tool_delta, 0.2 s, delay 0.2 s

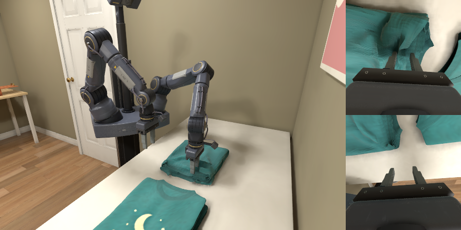R -115 433 802, 0 100 0, -49 0 -87, 50. L 100 551 769, 0 100 0, -48 0 -88, 36. Base. Camera 580, 0 34 94, 100 1 0

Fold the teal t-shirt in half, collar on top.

L500501500500500500494 B500500500
